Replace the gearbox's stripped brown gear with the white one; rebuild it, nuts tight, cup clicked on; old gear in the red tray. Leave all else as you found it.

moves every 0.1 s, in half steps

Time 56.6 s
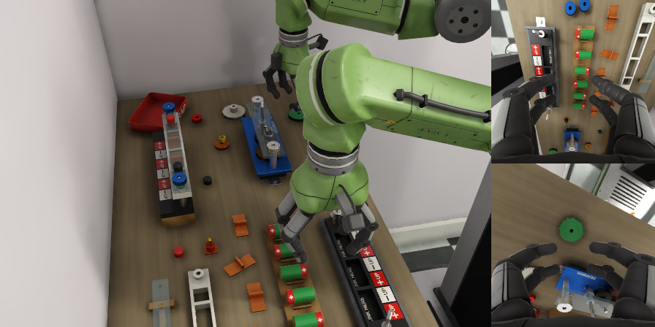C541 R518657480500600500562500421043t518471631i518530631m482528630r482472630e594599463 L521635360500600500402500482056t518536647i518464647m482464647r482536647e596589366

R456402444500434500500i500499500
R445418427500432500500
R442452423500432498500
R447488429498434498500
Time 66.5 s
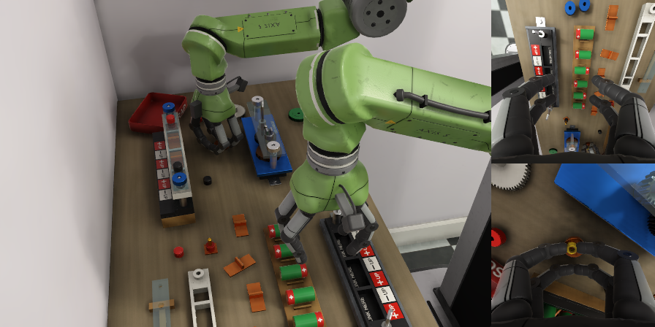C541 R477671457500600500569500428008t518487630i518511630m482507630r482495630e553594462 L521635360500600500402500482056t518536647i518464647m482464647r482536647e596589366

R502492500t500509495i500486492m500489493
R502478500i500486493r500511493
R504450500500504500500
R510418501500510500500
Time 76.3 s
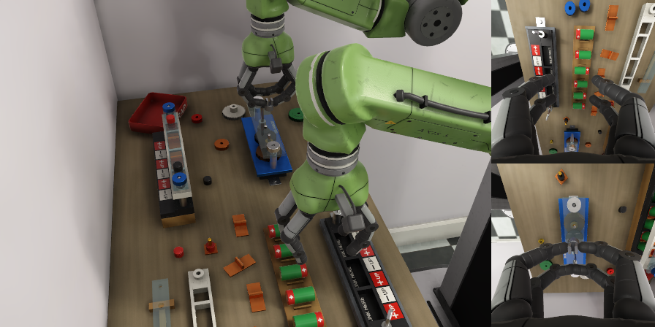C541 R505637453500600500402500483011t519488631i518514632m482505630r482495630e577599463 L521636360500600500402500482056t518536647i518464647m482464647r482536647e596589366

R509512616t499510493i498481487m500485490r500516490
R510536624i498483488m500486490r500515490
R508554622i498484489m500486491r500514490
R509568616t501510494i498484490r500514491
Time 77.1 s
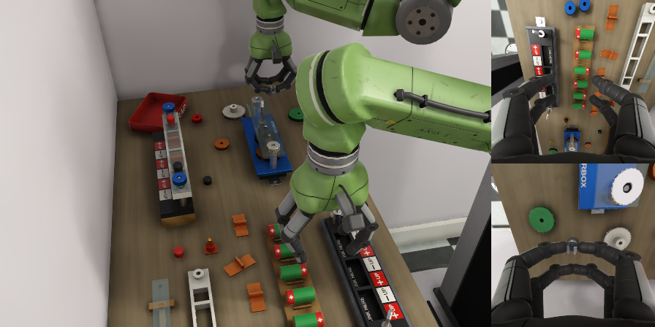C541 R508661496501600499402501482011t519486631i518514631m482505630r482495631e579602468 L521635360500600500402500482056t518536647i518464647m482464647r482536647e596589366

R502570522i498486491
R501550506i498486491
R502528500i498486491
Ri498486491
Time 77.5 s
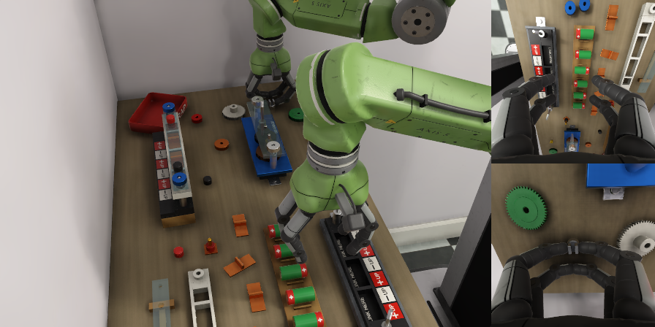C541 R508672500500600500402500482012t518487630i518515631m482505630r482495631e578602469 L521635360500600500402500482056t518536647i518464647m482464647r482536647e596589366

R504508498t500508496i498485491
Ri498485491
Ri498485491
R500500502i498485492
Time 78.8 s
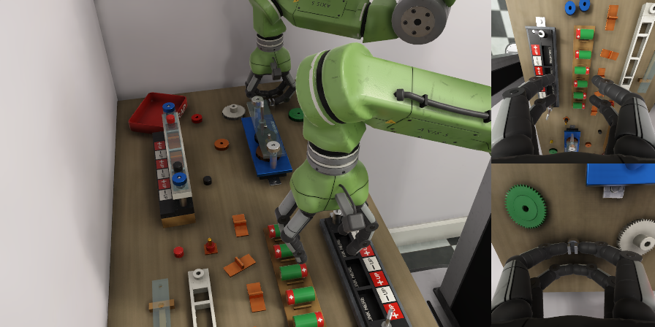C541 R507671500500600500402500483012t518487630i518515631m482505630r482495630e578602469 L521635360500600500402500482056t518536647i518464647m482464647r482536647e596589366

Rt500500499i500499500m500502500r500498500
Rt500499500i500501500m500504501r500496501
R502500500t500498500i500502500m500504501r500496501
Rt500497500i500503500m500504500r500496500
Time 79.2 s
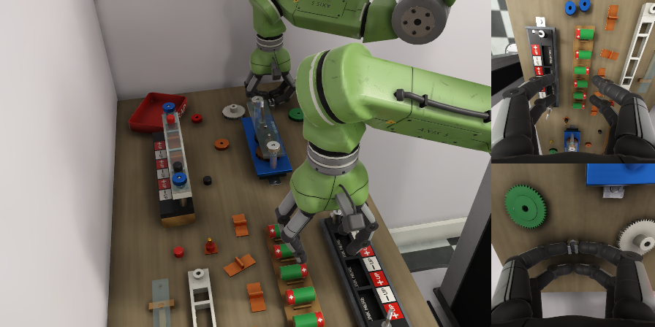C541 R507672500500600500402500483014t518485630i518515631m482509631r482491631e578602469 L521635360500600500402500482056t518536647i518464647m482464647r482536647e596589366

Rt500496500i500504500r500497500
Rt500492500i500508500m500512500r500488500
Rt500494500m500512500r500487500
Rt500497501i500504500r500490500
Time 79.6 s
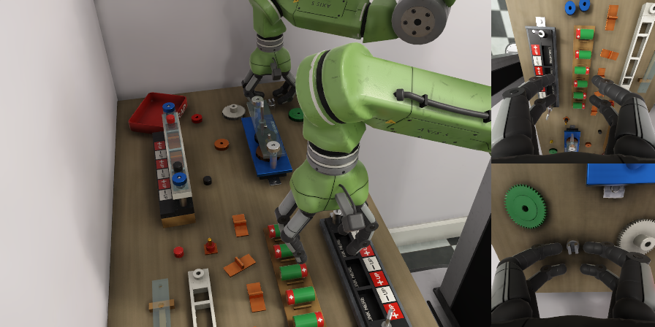C541 R507672500500600500402500483029t518478630i518523631m482520630r482480631e578602469 L521635360500600500402500482056t518536647i518464647m482464647r482536647e596589366

Ri500500499
Rt500501500r500499500
Ri500499500
R502490498
R504472496m500499500r500501500
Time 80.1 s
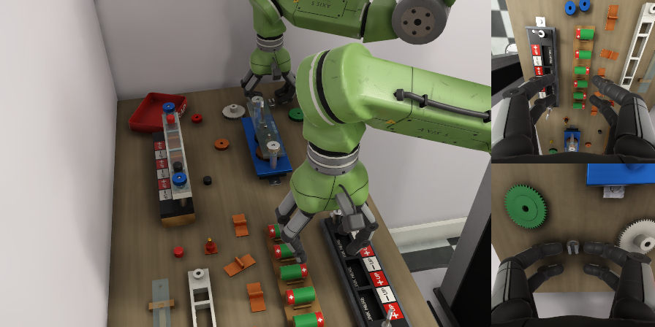C541 R507671500500600500402500483027t518479631i518522631m482522630r482478631e578602469 L521635360500600500402500482056t518536647i518464647m482464647r482536647e596589366

R504456496
R502448498
R502458498
R502478500
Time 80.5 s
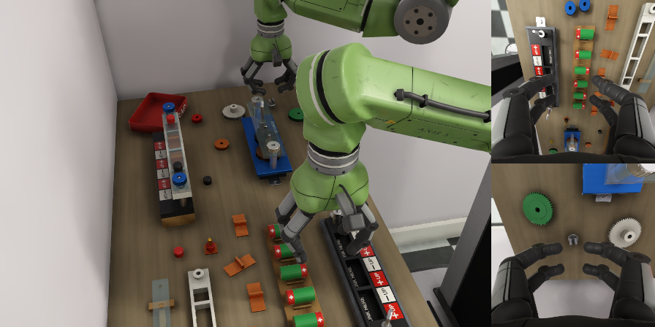C541 R508662499500600500402500483027t518479630i518522631m482522630r482478631e578602469 L521635360500600500402500482056t518536647i518464647m482464647r482536647e596589366

hold
hold
hold
Rt500498502i500501502m500502502r500498502
Rt500487510i500512510m500513511r500487510
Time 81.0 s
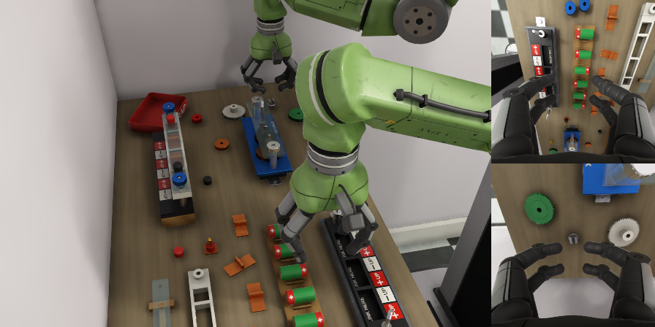C541 R508662499500600500402500483029t518477632i518523632m482523631r482477632e578602469 L521635360500600500402500482056t518536647i518464647m482464647r482536647e596589366

Rt500471517i500531517m500532518r500468517
Rt500458514i500540514m500540514r500460514
Rt500462506i500536506m500535506r500465506
Rt500475499i500525499m500524499r500476499
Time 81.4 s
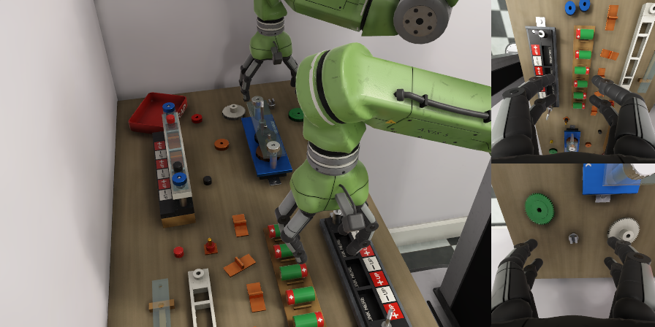C541 R508662499500600500402500483117t518432648i518565648m482565648r482435648e578602469 L521635360500600500402500482056t518536647i518464647m482464647r482536647e596589366

Ri500513498
hold
hold
R501494494500508500500t500511500i500494500m500494500r500506500
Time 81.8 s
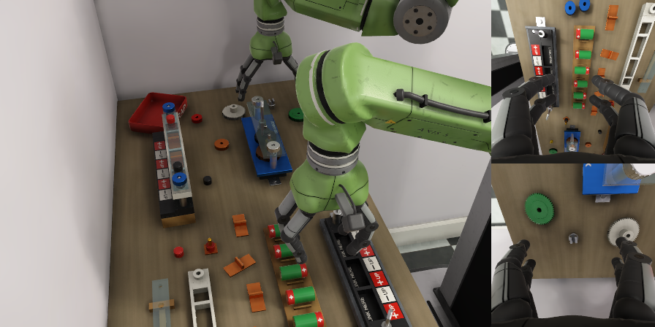C541 R508662499500600500401500483126t518426646i518574647m482573647r482427647e578602469 L521635360500600500402500482056t518536647i518464647m482464647r482536647e596589366

R501490490500516500500t500514500i500488500m500488500r500512500
R499488488500520500500t500512500i500488500m500489500r500512500
R501488486500522500500t500508500i500489500m500489500r500511500
R498484482500524500500t500505500i500489500m500489500r500511500
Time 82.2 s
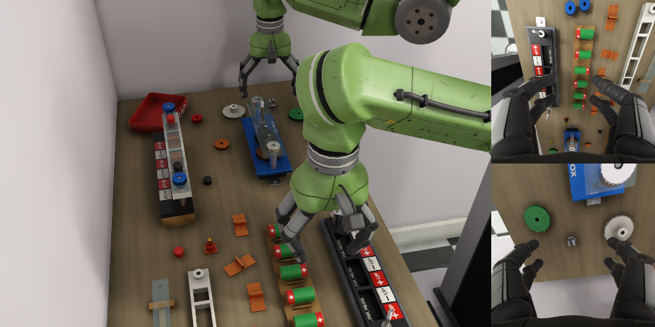C541 R507659497500600500400500498101t518442647i518559647m482559647r482441647e579602468 L521635360500600500402500482056t518536647i518464647m482464647r482536647e596589366

R498478476500526500500t500505500i500489500m500489500r500511500
R495472470500528500500t500505500i500489500m500489500r500511500
R495468466500528500500t500506500i500489500m500489500r500511500
R493466467500528500500t500507500i500489500m500489500r500511500
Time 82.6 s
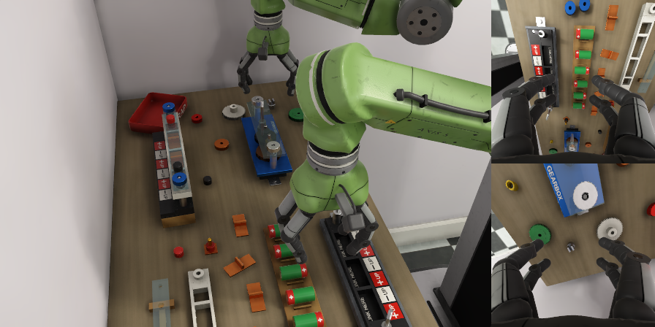C541 R506654491500600500402500517081t518448647i518546647m482546647r482455647e579602468 L521635360500600500402500482056t518536647i518464647m482464647r482536647e596589366

R493468467498530500500t500508500i500489500m500489500r500512500
R493468467498530500500t500509500i500488500m500489500r500512500
R493470467500530500500t500509500i500488500m500488500r500512500
R493470465500528500500t500508500i500488500m500488500r500512500
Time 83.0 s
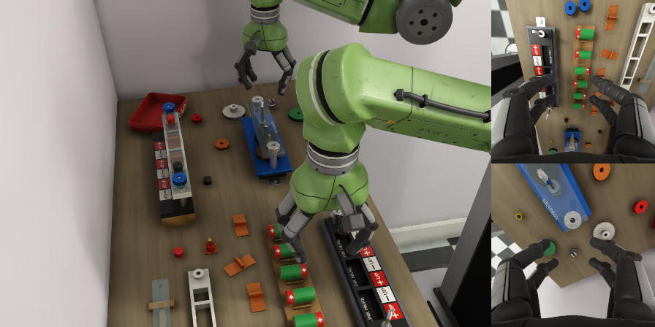C541 R504648484500600500408500538057t518459647i518532647m482532647r482469647e578601467 L521635360500600500402500482056t518536647i518464647m482464647r482536647e596589366

R495472466500528500500t500510500i500494500m500493500r500505500
R495482474500526500500t500512500i500494500m500494500r500506500
R498494480500522500500t500512500
R498500484498520500500t500502500i500494499m500494499r500506499
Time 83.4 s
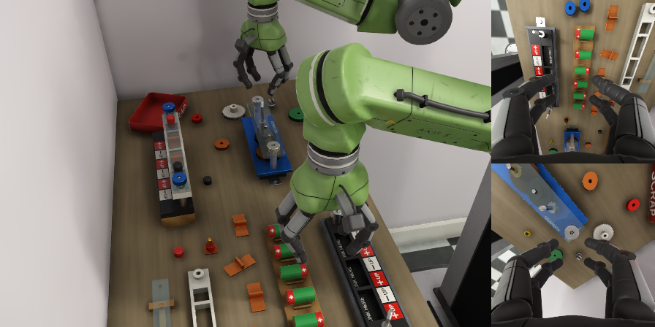C541 R503645479500600500416500554036t518472647i518525647m482525647r482475647e577601466 L521635360500600500402500482056t518536647i518464647m482464647r482536647e596589366

R501502486498520500500t500505498i500488497m500488497r500511497
R499504490500516500500t500502499i500498499m500498499r500501499
R499506494500510500500t500508498i500494498m500494498r500506498
R502510496t500502501i500506501m500506501r500494501
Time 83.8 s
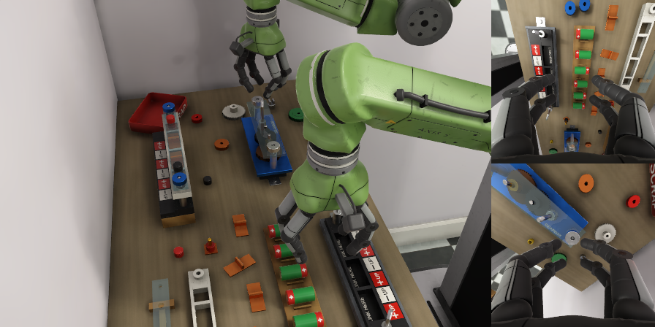C541 R503646477500600500421500562025t518477645i518518645m482519645r482481645e577601466 L521635360500600500402500482056t518536647i518464647m482464647r482536647e596589366

R502512498
R502514500
R502512500
R504512500r500499501
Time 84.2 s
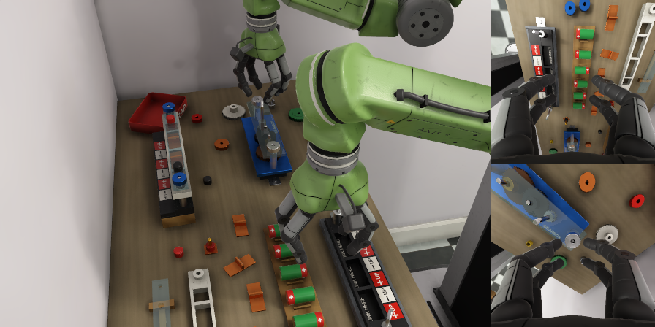C541 R503649477500600500421501562031t518476647i518524646m482524646r482476646e577602466 L521635360500600500402500482056t518536647i518464647m482464647r482536647e596589366

R502510500
R502508502
R502508500
hold
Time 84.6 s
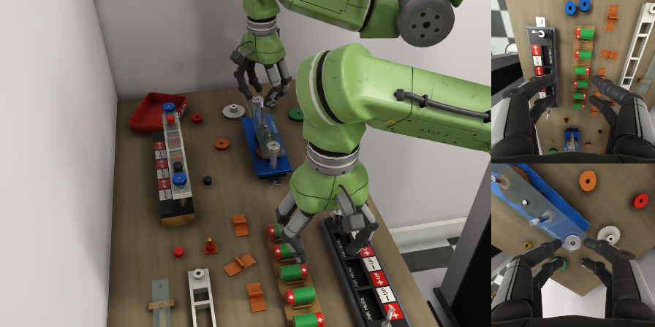C541 R503651477500600500421501562032t518476647i518524646m482524646r482476647e578602466 L521635360500600500402500482056t518536647i518464647m482464647r482536647e596589366

hold
hold
R502498500500498500500t500505500i500496501m500496501r500506500
R502498500500496500500
R500498502500494502500t500505500i500496500m500495500r500506500
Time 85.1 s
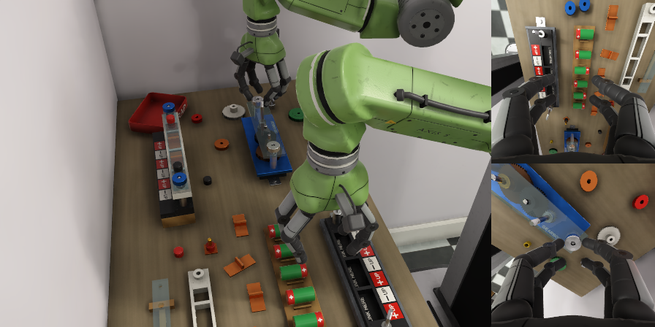C541 R503651477500600500420500560025t518480647i518521647m482521647r482480647e578602466 L521635360500600500402500482056t518536647i518464647m482464647r482536647e596589366

R500500502500494502500t500505500i500494500m500494500r500506500
R502500500500494500500t500502499i500497499m500496499r500503499
R500500500500488500500t500508497i500489496m500490496r500510496
R494498503500450500500t500513494i500480492m500482492r500517492
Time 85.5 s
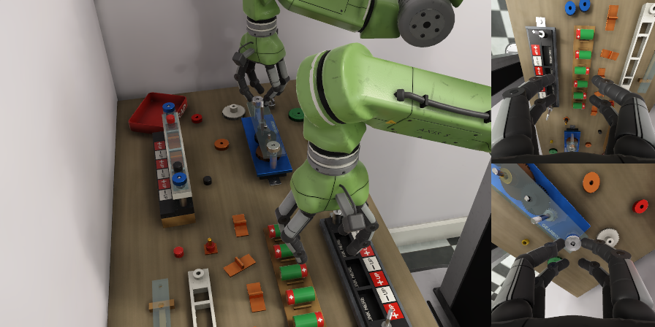C541 R502651477500600500415500553020t518482646i518519646m482513645r482488645e578602466 L521635360500600500402500482056t518536647i518464647m482464647r482536647e596589366

R488498505500410500500t500517493i500475489m500479490r500521490
R484498504500386500500m500485493r500515493
R484498500500382502500t500517494i500475489m500488495r500512495
R483496496500380502500
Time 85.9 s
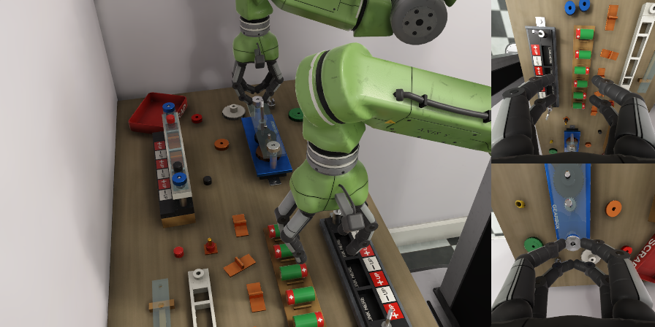C541 R499651478500600500403500478017t518484646i518517646m482506642r482495642e574601466 L521635360500600500402500482056t518536647i518464647m482464647r482536647e596589366

R485496493500380502500
R487498489500380500500t500516493m500488494r500512494
R489498487500380500500t500515493i500476489m500489494r500511494
R492498485500382502500t500514494i500478490m500491495r500510495
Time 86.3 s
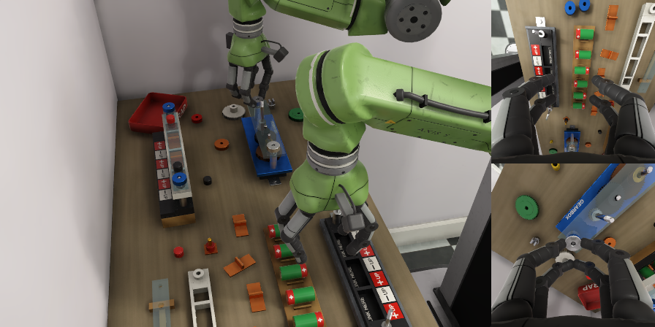C541 R496651475500600500452500412017t518484646i518517646m482506642r482495642e571600466 L521635360500600500402500482056t518536647i518464647m482464647r482536647e596589366

R496498484500390502500t500513494i500479491m500491496r500509496
R501498488500428500500
R502498496500470500500t500511495i500481492m500494497r500506497
Rt500511496i500482493m500495498r500505498
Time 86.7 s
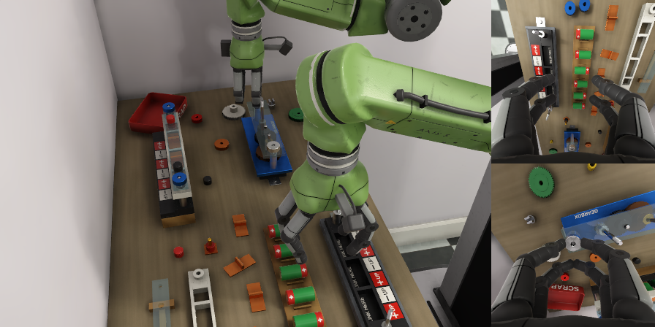C541 R495651473500600500493500400018t518484646i518518646m482506643r482495643e571599466 L521635360500600500402500482056t518536647i518464647m482464647r482536647e596589366

Rt500506498i500489496m500501500r500499500
Ri500490497m500499500r500501500
R502498500500502500500t500502499i500496499m500499500r500501500
R504498502500512500500t500500499i500500499m500499500r500501500
R505498508500550500500t500499500i500501500m500501500r500499500
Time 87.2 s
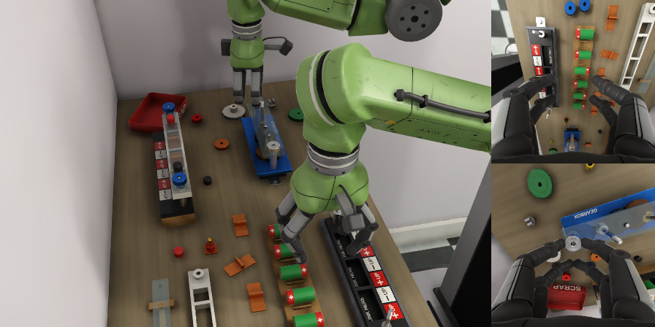C541 R495651474500600500486500401021t518482646i518519647m482508643r482493643e571599466 L521635360500600500402500482056t518536647i518464647m482464647r482536647e596589366

R507500513500592500500t500499500i500501500
R510498515500616500500t500498500i500502500m500502500r500498500
R514500515500622500500t500496500i500503500m500504500r500496500
R515498513500622500500t500497500m500504500r500496500
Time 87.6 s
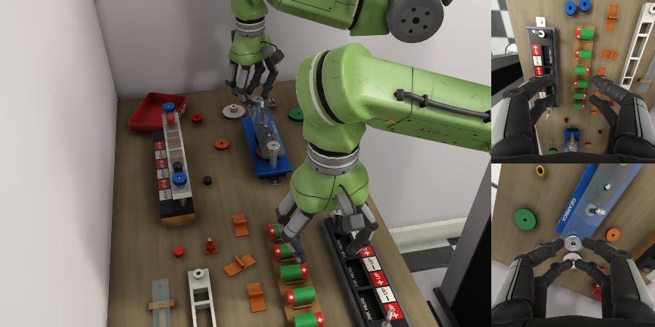C541 R497651477500600500419500441027t518479646i518522647m482510643r482491643e572600466 L521635360500600500402500482056t518536647i518464647m482464647r482536647e596589366

R519500508500620500500i500501500m500509502r500491502
R520498504500620500500m500509503r500490503
R520498500500622500500m500508503r500491503
R520498496500622500500m500505502r500494502
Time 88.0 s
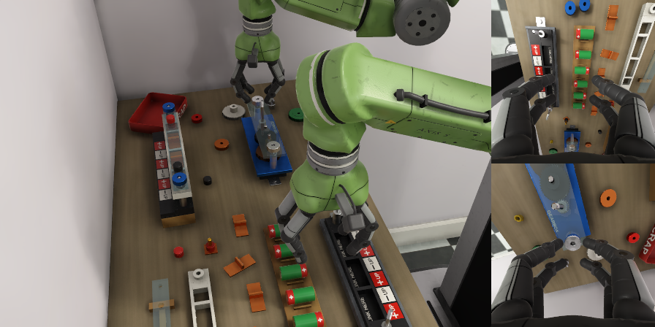C541 R501651478500600500403500523028t518478646i518523647m482519646r482481646e576601466 L521635360500600500402500482056t518536647i518464647m482464647r482536647e596589366

R520500494500614500500m500503501
R514500495500574500500m500502500r500498500
hold
hold
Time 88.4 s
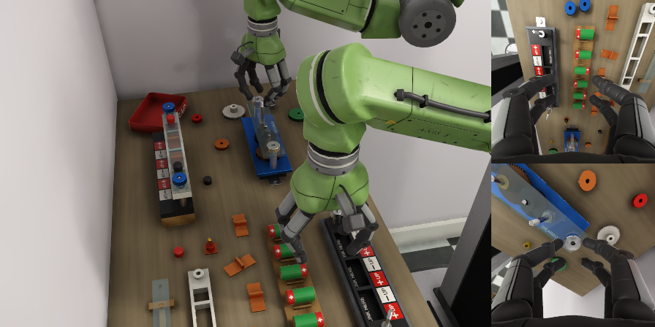C541 R503651477500600500421500562028t518478646i518523647m482522646r482478646e578602466 L521635360500600500402500482056t518536647i518464647m482464647r482536647e596589366

hold
R500498500500498500500t500505500i500495500m500495500r500505500
R502498500500496500500
R502498500500494500500i500495500
R502500500500494500500t500501499i500498499
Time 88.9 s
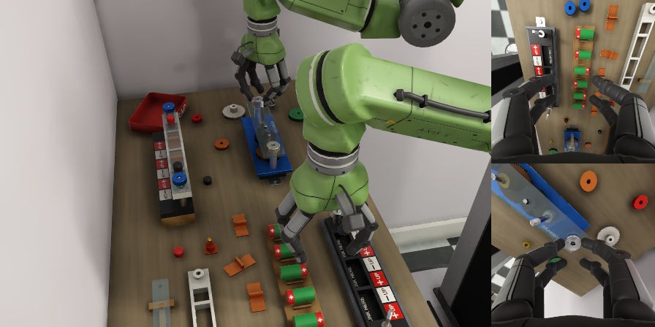C541 R503651477500600500420500560021t518482647i518519647m482518646r482482646e578602466 L521635360500600500402500482056t518536647i518464647m482464647r482536647e596589366

R500500502500494500500t500505498i500491497m500493497r500507497
R500500502500488500500t500510496i500485494m500487494r500513494
R494498503500450500500t500512496i500483493m500485494r500515494
R488498505500408500500t500513495i500482493m500488495r500512495
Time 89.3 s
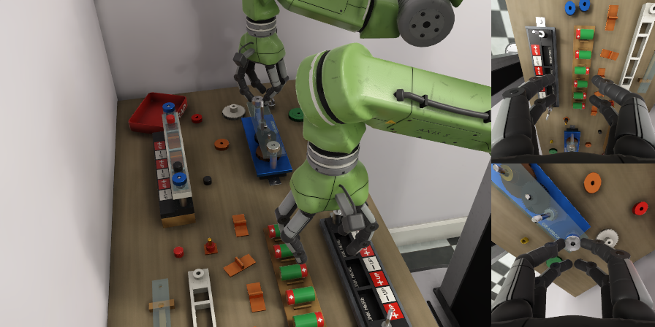C541 R502651477500600500412500547018t518483646i518517646m482507642r482493642e577602466 L521635360500600500402500482056t518536647i518464647m482464647r482536647e596589366

R484498504500386500500m500493498r500507498
R484498500500382500500
R483498496500380500500
R485498493500380500500
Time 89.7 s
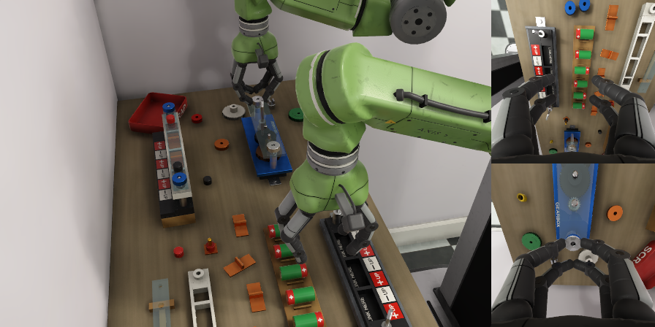C541 R498651477500600500406500467018t518483646i518517646m482506643r482494643e573600466 L521635360500600500402500482056t518536647i518464647m482464647r482536647e596589366

R487496489500382502500
R491496487500382502500
R494498484500380500500
R496498484500388500500
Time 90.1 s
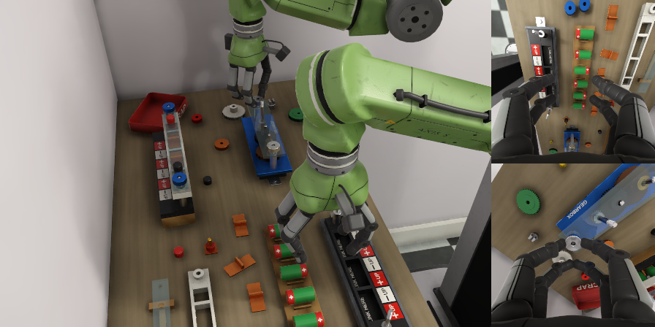C541 R495651475500600500462500408018t518484646i518518646m482506643r482494643e572599466 L521635360500600500402500482056t518536647i518464647m482464647r482536647e596589366

R499498488500428500500
R502498496500470500500
hold
hold
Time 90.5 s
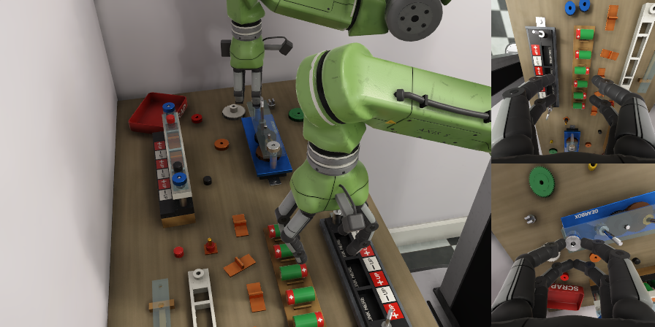C541 R495651473500600500494500400018t518484646i518517646m482506643r482494643e571599466 L521635360500600500402500482056t518536647i518464647m482464647r482536647e596589366

R502498500500504500500t500509497i500486495m500495498r500505498
R504498502500512500500t500503499i500495498m500498499r500502499
R505498508500546500500t500499500i500501500m500501500r500499500
R507498513500584500500t500499500i500501500
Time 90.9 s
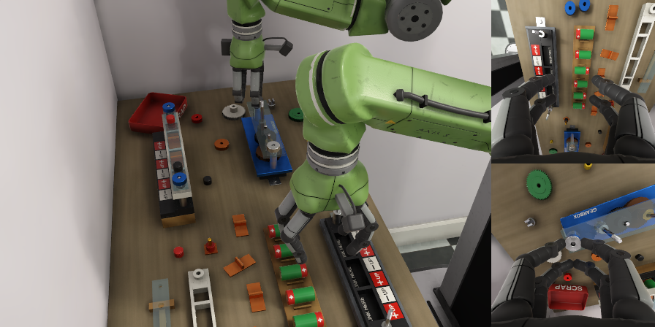C541 R495651474500600500480500402020t518483646i518519646m482507643r482493643e571599466 L521635360500600500402500482056t518536647i518464647m482464647r482536647e596589366

R510498515500604500500t500498500i500502500m500502500r500498500
R511498513500608500500t500498500i500502500m500502500r500498500
R513500513500608500500t500497499i500503499m500504500r500496500
R515498511500608500500t500498500i500502500m500503500r500497500
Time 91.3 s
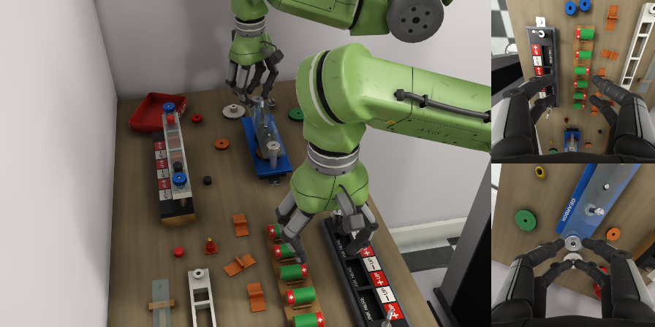C541 R497651477500600500419500442025t518480646i518521646m482509643r482491643e573600466 L521635360500600500402500482056t518536647i518464647m482464647r482536647e596589366

R519498506500608500500i500501500m500509502r500491502
R518498502500608500500m500509503r500491503
R518500498500608500500m500509503r500491503
R518500496500608500500t500499500m500506502r500494502
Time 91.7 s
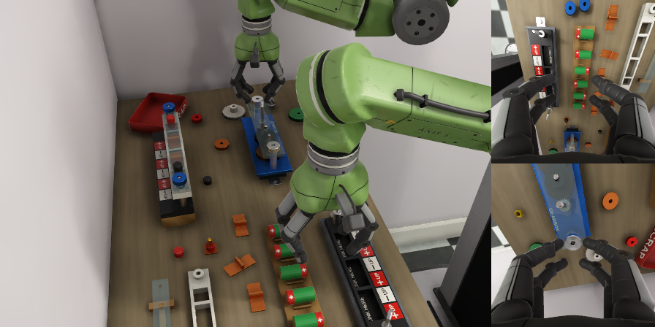C541 R500651478500600500401500514028t518479646i518523646m482518645r482482645e576601466 L521635360500600500402500482056t518536647i518464647m482464647r482536647e596589366

R517500492500608500500
R515498492500600500500
R512498495500566500500
R506498497m500501500r500499500
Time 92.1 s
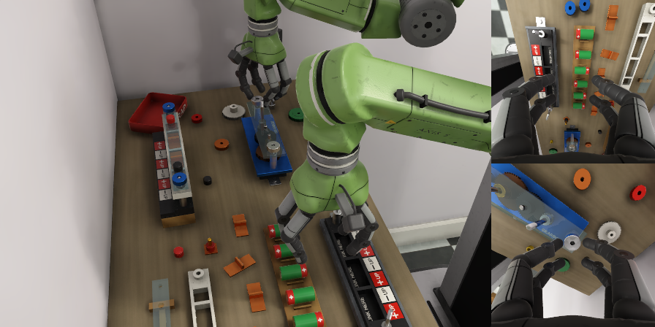C541 R503651477500600500430500572029t518478646i518522646m482521646r482479646e578602466 L521635360500600500402500482056t518536647i518464647m482464647r482536647e596589366

hold
R500500500500500500500
hold
R502498500
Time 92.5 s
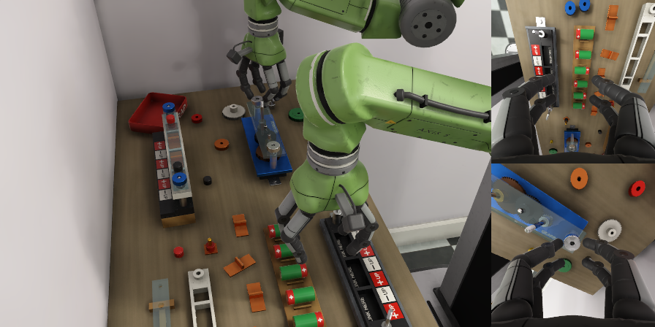C541 R503651476500600500432500573029t518478646i518522646m482522646r482478646e578602466 L521635360500600500402500482056t518536647i518464647m482464647r482536647e596589366

Rt500502500i500498500m500498500r500502500
R502498500500498500500t500504500i500495500m500496500r500504500
R502498500500496500500m500496500r500504500
R502498500500494500500t500504500i500495500m500496500r500504500
R502500500500494500500t500501500i500498500m500498500r500502500
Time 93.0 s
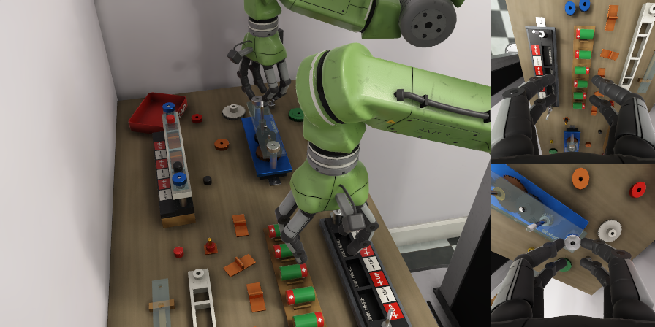C541 R503651476500600500430500572022t518481646i518519647m482518646r482482646e578602466 L521635360500600500402500482056t518536647i518464647m482464647r482536647e596589366

R500500500500494500500t500505498i500492497m500493497r500508497
R500498500500488500500t500509497i500485494m500487495r500513495
R496498504500454500500t500511496i500482493m500485494r500515494
R491498507500418500500t500512496i500482493m500488496r500512496
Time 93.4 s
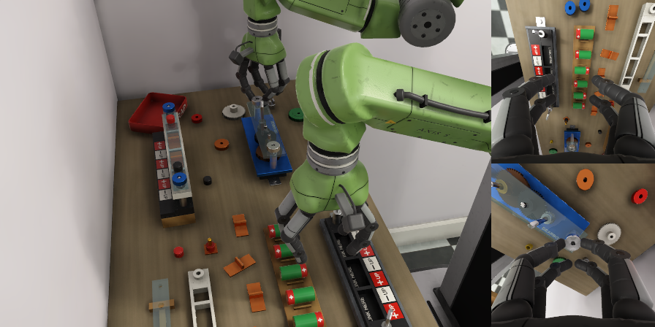C541 R503651477500600500420500561019t518483646i518517646m482507642r482493642e578602466 L521635360500600500402500482056t518536647i518464647m482464647r482536647e596589366

R486498505500398500500t500512496i500481493
R486498503500394502500
R486498499498394502500
R486498497500394500500t500513495
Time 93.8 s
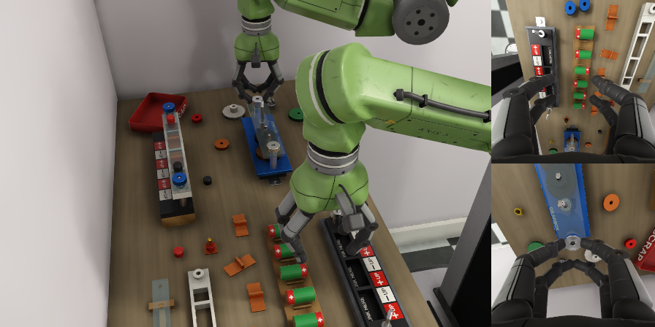C541 R499651478500600500400500492018t518483646i518517646m482506643r482494643e575601466 L521635360500600500402500482056t518536647i518464647m482464647r482536647e596589366

R487498493500394500500
R487498491500394500500
R491498489500394500500
R493498487500394502500
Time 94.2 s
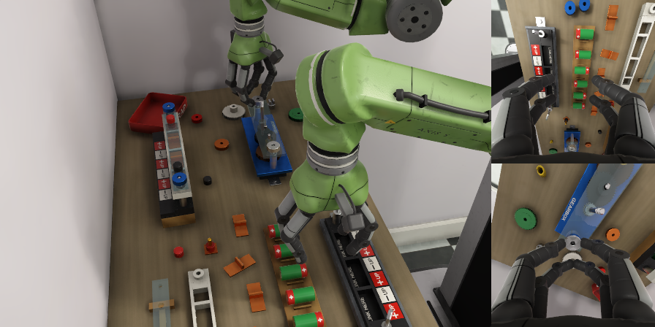C541 R496651476500600500433500426018t518483646i518517646m482506643r482494643e572599466 L521635360500600500402500482056t518536647i518464647m482464647r482536647e596589366

R494498484500392502500
R498498484500400500500
R501498490500436500500
R502498496500474500500
